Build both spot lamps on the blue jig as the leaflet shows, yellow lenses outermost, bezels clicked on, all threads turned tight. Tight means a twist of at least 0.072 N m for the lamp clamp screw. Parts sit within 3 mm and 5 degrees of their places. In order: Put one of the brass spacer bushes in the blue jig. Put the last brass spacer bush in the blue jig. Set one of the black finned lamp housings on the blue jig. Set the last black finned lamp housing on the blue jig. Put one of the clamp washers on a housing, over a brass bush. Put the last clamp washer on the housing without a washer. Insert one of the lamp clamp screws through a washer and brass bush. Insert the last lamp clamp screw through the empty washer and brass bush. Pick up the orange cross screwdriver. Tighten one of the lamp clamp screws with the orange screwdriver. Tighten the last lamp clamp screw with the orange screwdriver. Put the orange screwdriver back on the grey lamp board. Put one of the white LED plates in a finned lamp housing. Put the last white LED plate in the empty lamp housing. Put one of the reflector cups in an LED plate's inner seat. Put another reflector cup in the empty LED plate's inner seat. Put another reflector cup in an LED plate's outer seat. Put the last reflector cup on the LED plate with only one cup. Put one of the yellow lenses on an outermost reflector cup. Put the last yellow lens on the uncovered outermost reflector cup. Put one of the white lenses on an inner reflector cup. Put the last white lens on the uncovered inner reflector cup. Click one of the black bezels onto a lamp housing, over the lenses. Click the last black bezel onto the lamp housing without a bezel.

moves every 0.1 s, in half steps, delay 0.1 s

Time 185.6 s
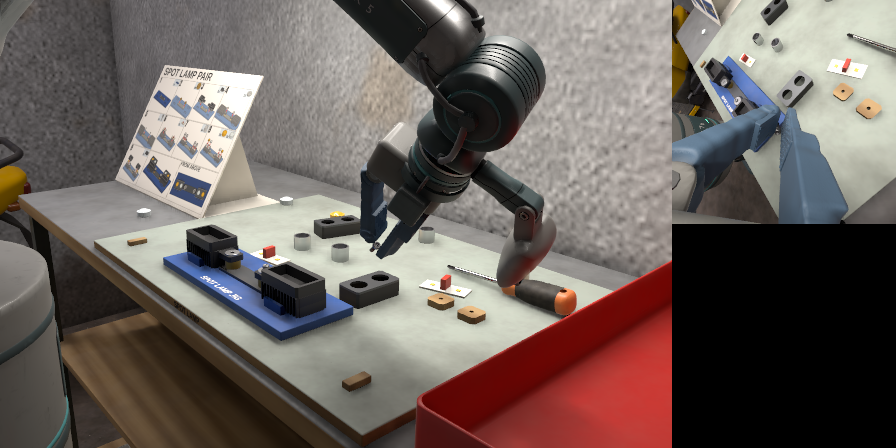C518 R514564424469577556578554469007e456461402

R533518519430502481500
R537524518433506468500
R539534520443510457500
R540544522455510453500
R529548518473506463500
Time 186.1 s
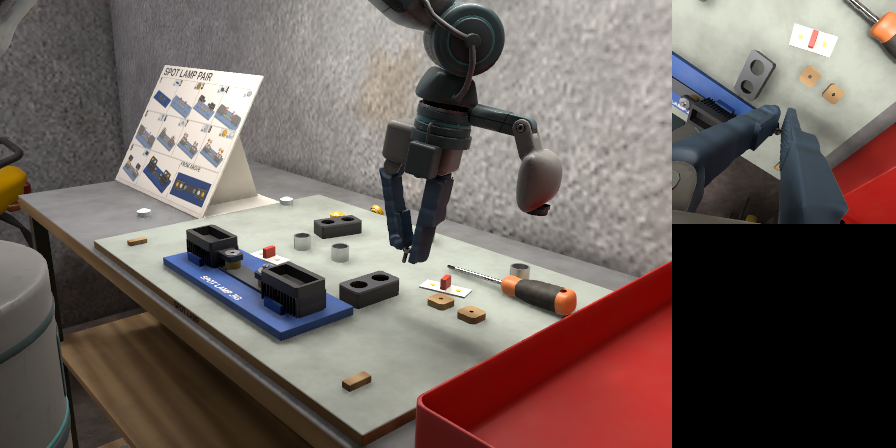C518 R524571429488599499582510444007e452456423

R518546514489502480500
R505534505496502493500
R498520500
R496506499
hold
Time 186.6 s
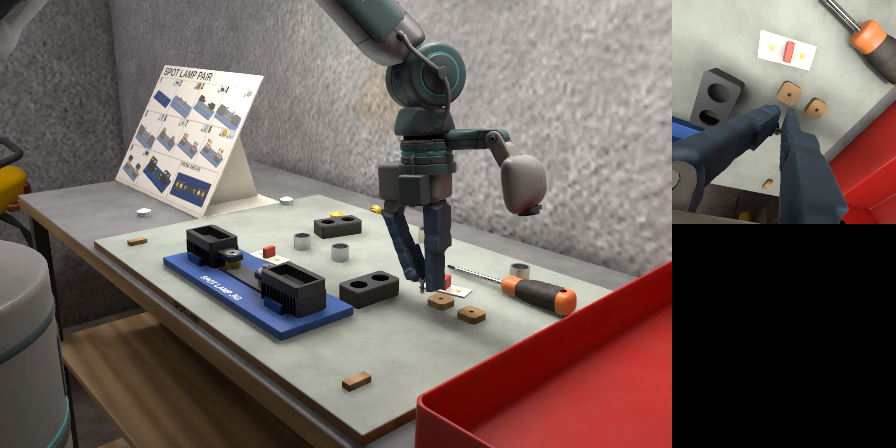C518 R530582433505599485580487442007e453458429

hold
R496498501
hold
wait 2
R506496507
R513498513500500498500
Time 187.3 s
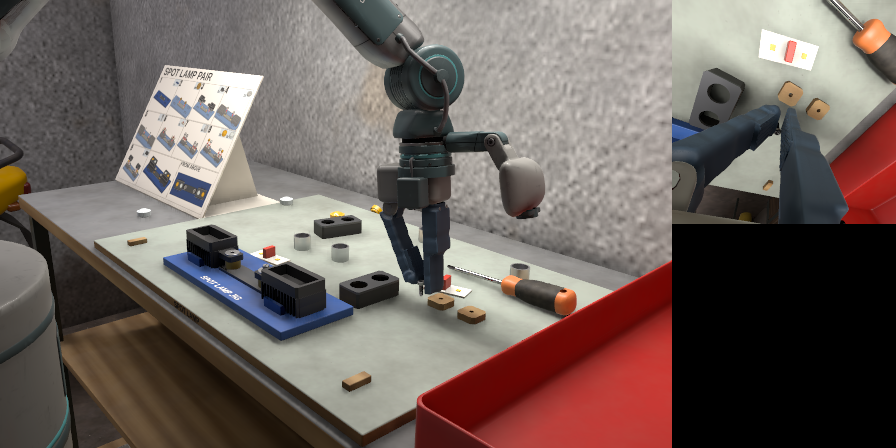C518 R530582433505599486580487442007e453458429

R519500520
R522504524
R523506521
R518506516
R508504510
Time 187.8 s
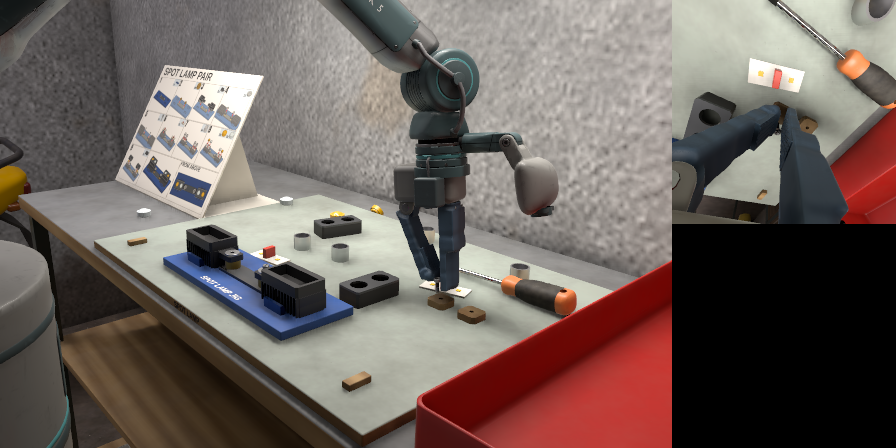C518 R536584438506599485580487442007e456462432

R501504506
hold
hold
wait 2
R498500498
R498502500502500502500
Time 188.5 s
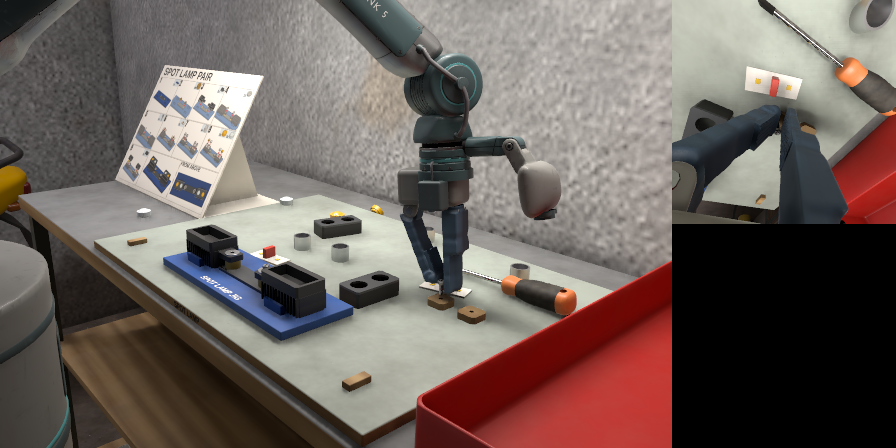C518 R537585439506599485580487442007e458464433

R498502500
R498500500
R496500501
hold
R498500498
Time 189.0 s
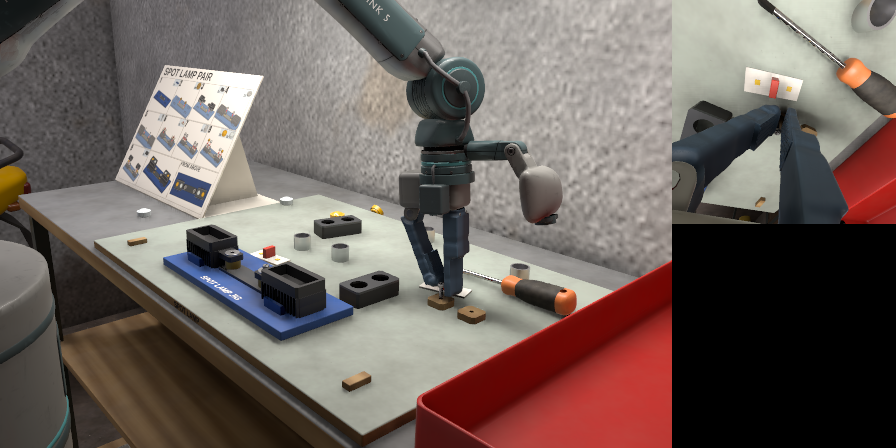C518 R537586439505599487580488442007e458465432

R498496500
hold
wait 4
R498496498498500498500
R497496497
R497496497
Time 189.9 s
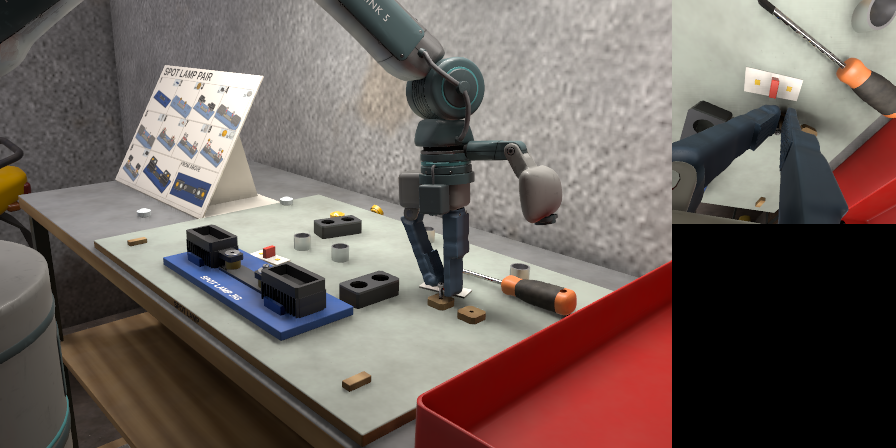C518 R537586439505599486580487442007e458465433

hold
R500498498
hold
R498500500
hold
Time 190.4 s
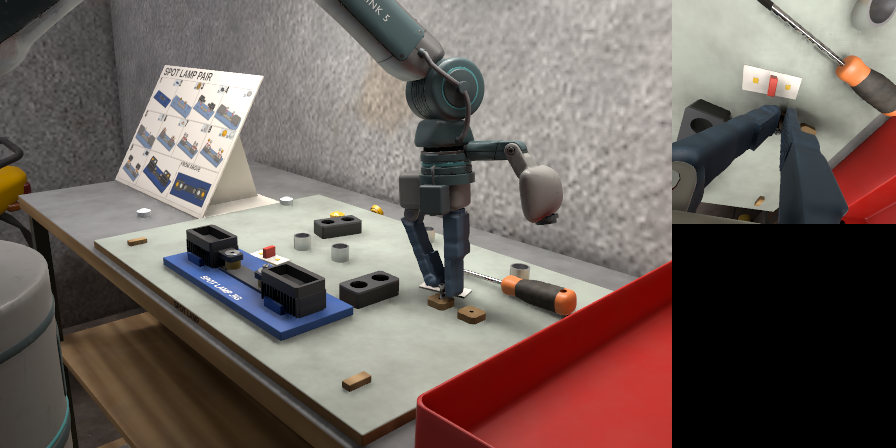C518 R537586439505599485580487442007e458465432

hold
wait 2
R498498498
hold
R498498498
R498500498
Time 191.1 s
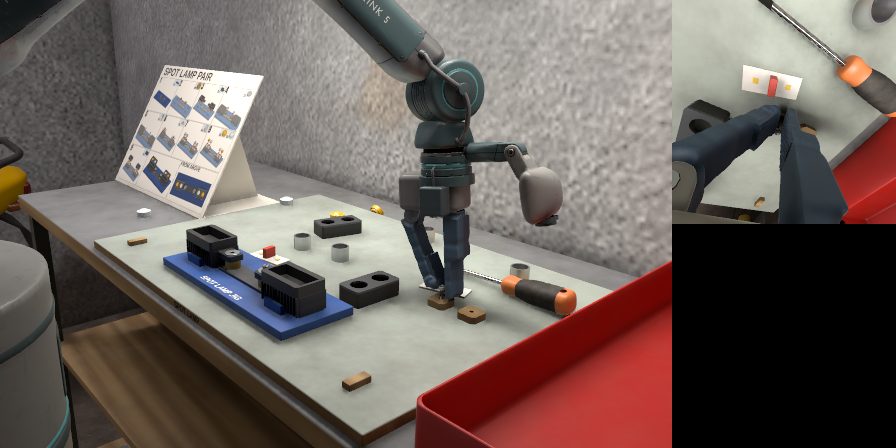C518 R537586439505599486580487442007e458465432

hold
hold
R498498500
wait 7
R498496498500500500507
hold
hold
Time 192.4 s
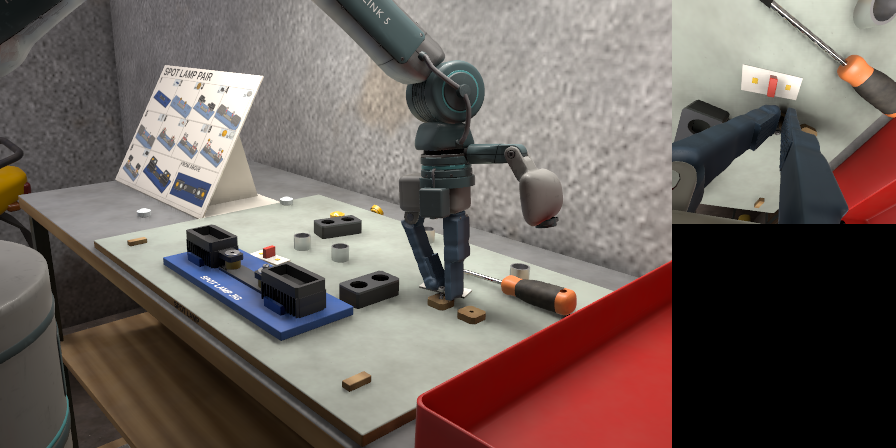C518 R537587438505599486580487442007e459465432

hold
hold
R498494500
R500490500500500500507
R500484498
R499480496
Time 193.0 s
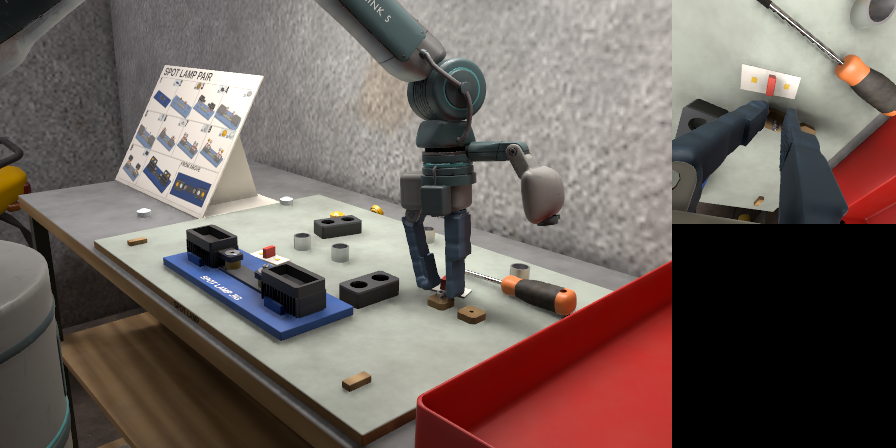C518 R537586438505599486580487442021e459465432

R500482498
hold
hold
R496484499
R496470499507498505500
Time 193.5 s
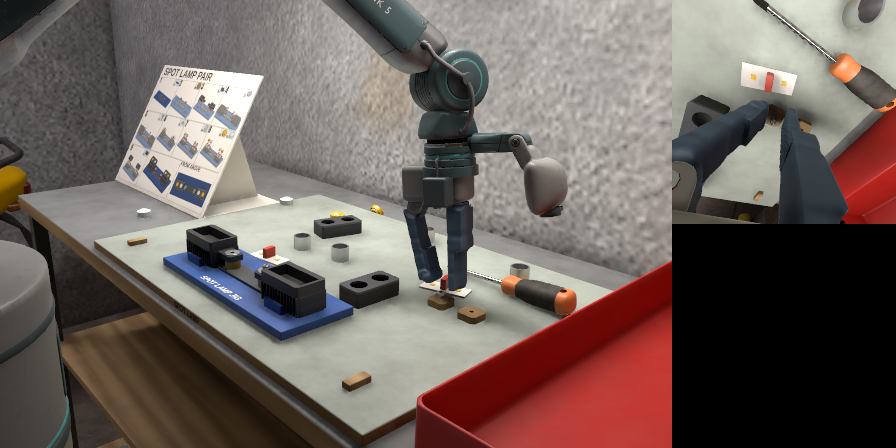C518 R538583438505599485580487442021e458464432

R492474502524492517500
R491486504545488527500
R491494506561486523500
R494494510569488515500
R494492512574494500500
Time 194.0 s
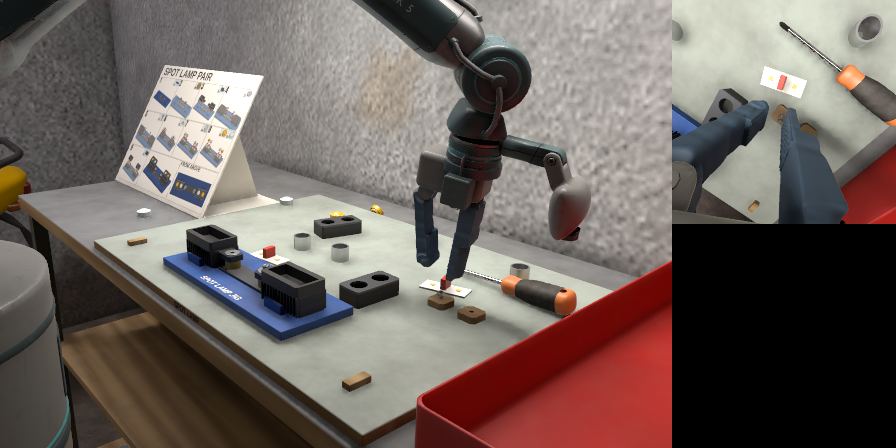C518 R536579439488597521585521451021e461466423

R498492511573500486500
R499490506566508473500
R503492503558514464500
R504494501544520457500
R504498501533526456500
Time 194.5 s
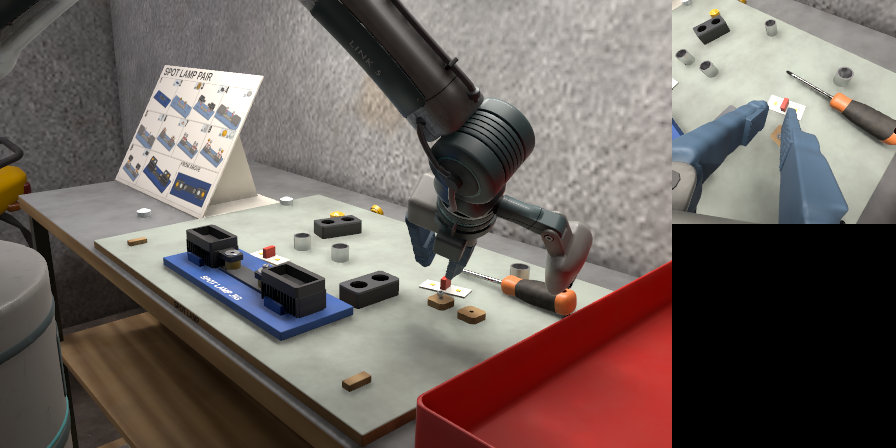C518 R537578441508569572589528463021e462468406

R504498499521528458500
R503500495512528462500
R503502495506524470500
R501504496501520477500
R500504498501512485500
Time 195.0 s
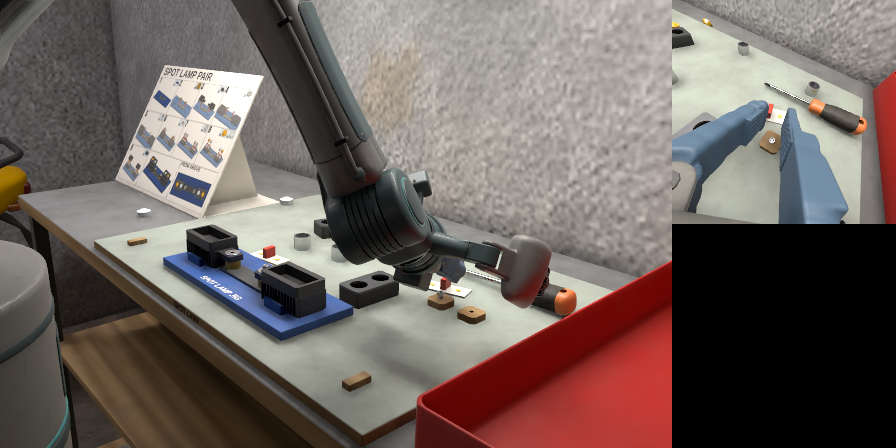C518 R538578441546550574583504445021e459465402

R498506498
hold
R498498500500500500500
hold
hold
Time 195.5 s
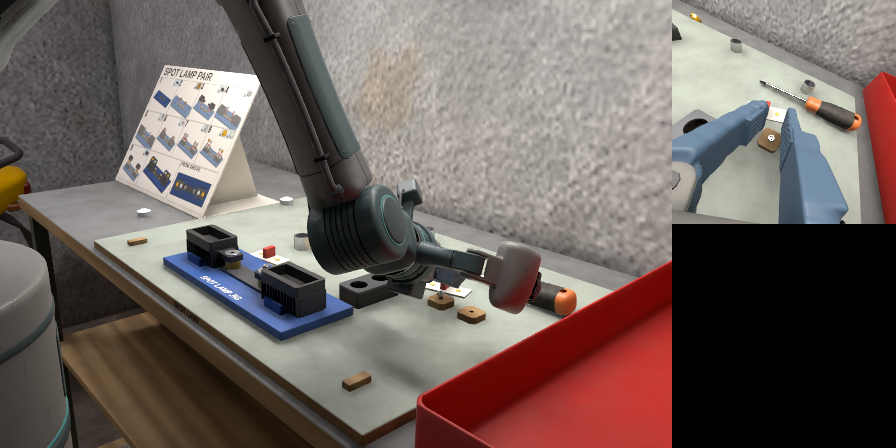C518 R538580440551547572581500442021e460466402

R498498500
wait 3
R496498499507502494495
R493502497516502488500
R493504495517502486500
R495504497515500486500
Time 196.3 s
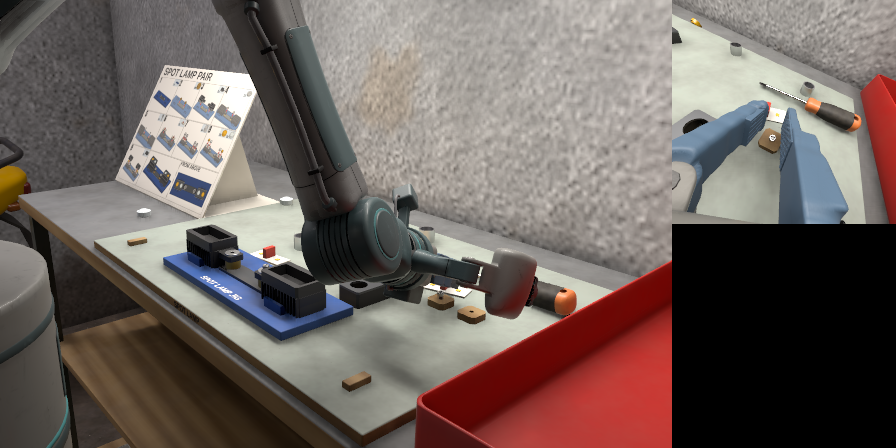C518 R538580440553541574581500441020e461468400

R494504501510500492500
R495506503
R495504503
hold
hold
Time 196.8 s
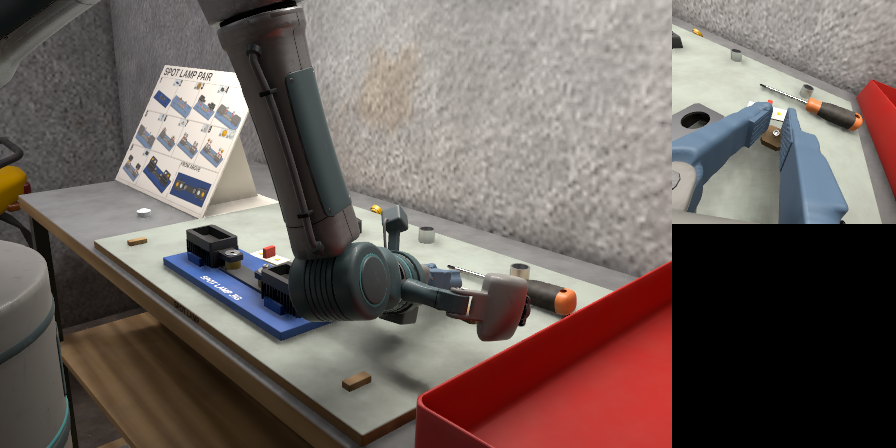C518 R537582440556532576581500441016e465474398

R498498500500500500491
hold
hold
hold
hold
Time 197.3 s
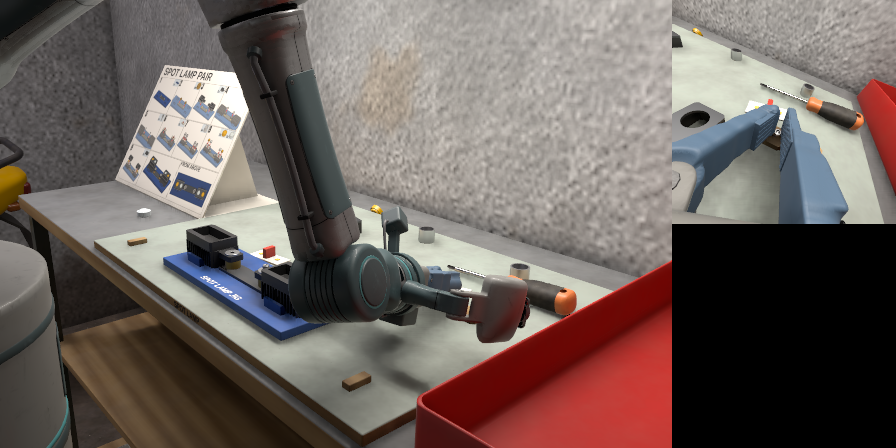C518 R537583440556532576581500441007e465474398

R496496501500500500497
hold
hold
hold
R498496498
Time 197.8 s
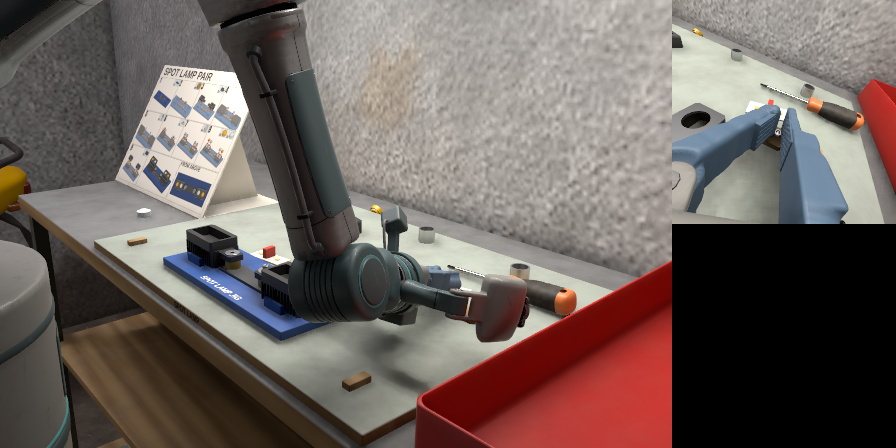C518 R537583440556532576581500441007e465474398

R498494498
R498492498496500501500
R498492500493500504500
R498488500490500508500
R500488502486500511500
R502490502486500509500
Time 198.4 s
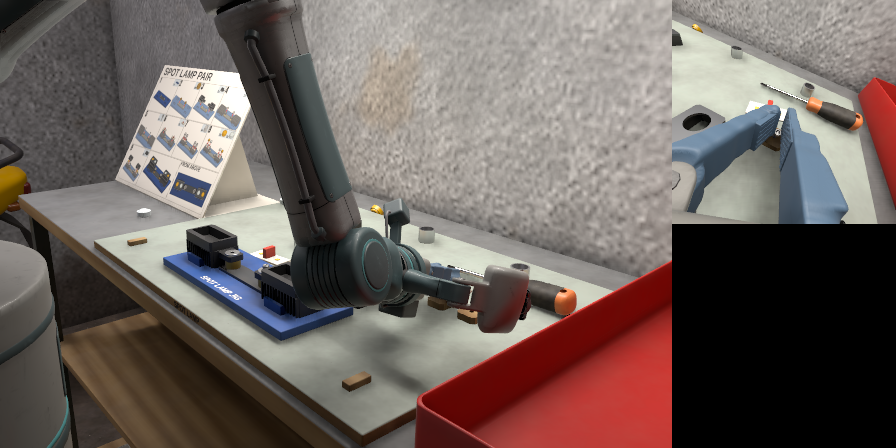C518 R537581440555538575581500441007e462470400

R506492501488500509500
R508492498
R505492497496500501500
R502496498
hold
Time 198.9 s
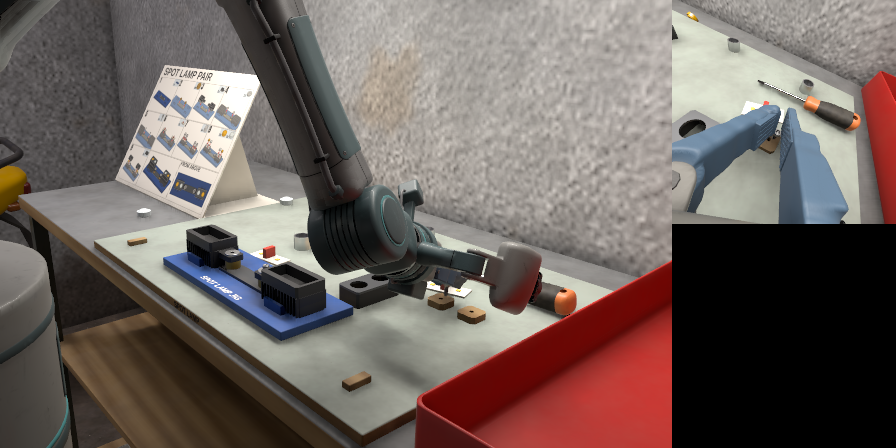C518 R539580440552547571581500441007e460466402

hold
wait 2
R496488501
R492478502
R479466505500496500500
R461458511498492500500
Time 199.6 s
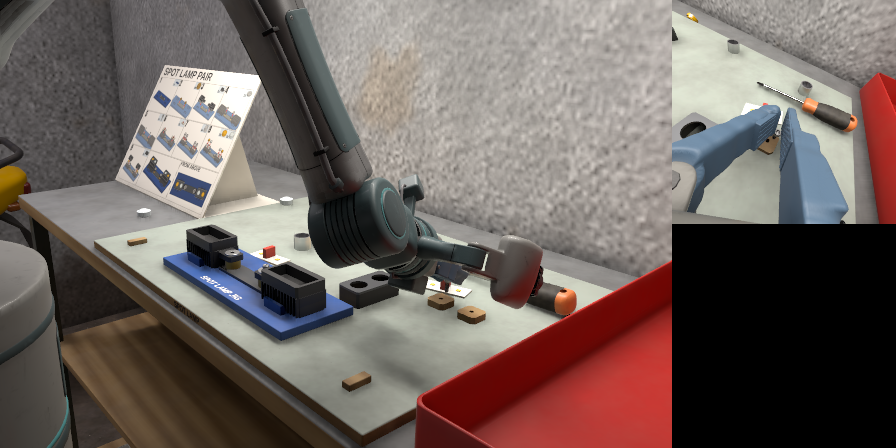C518 R538577440552548571581499441007e457462402

R438456518496484499500
R420458526495474497500
R410466528495468497500
R406474529494466499500
R406480529494464499500
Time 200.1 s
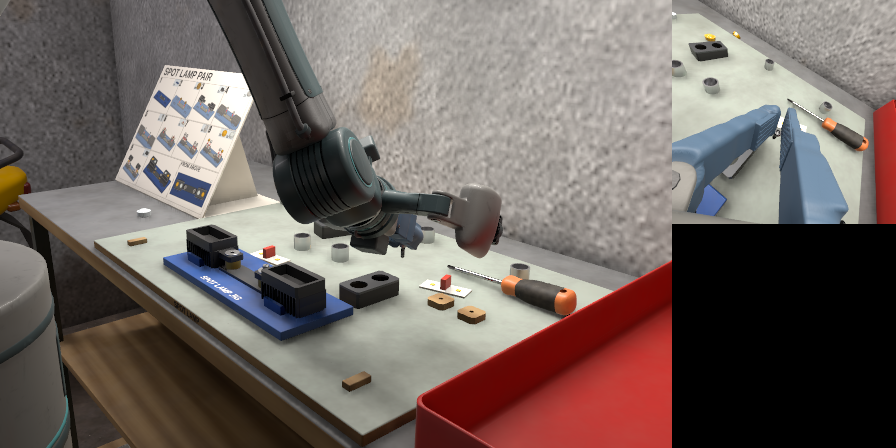C518 R522568445540550577590496456007e449453404

R406484529496462499500
R408488529498462498500
R408490529498464498500
R408494527498464498500
R406496527498464498500
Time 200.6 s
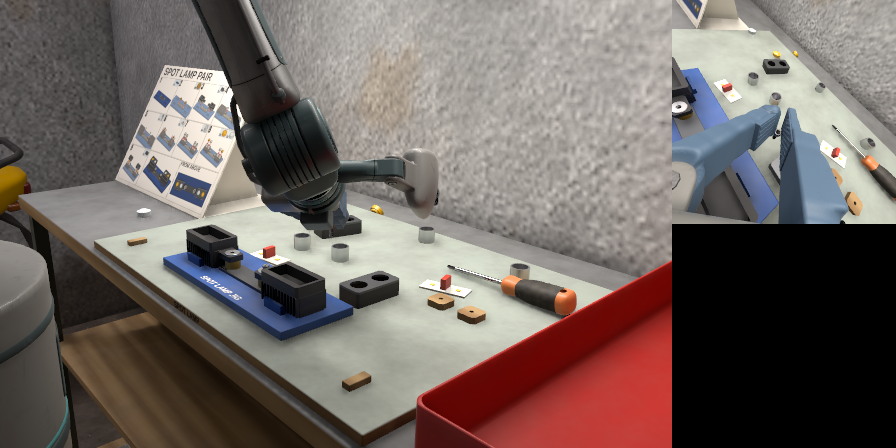C518 R498564453514553584599493488007e442447406

R406500527500462498500
R404502528500462500500
R406510527500466500500
R410516526502470500500
R433524519502480502500
